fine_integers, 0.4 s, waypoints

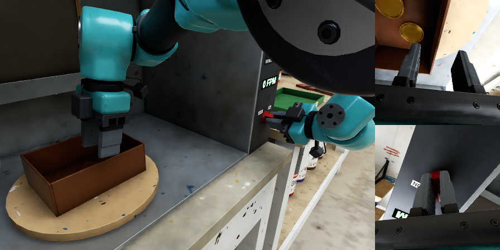R 643 -258 88, 97 -12 -22, -4 78 -62, 11. L 764 187 127, -1 17 -99, -100 -6 0, 46. Camera 369 362 346, 64 -65 -40, -71 -71 2
64307,-25761,8774,-5106,17595,-5787,1091,76401,18728,12652,-22009,20702,1915,4617

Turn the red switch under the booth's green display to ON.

64328,-25604,8712,-1029,18606,-311,17,76414,18733,12644,-22007,20704,1916,4617
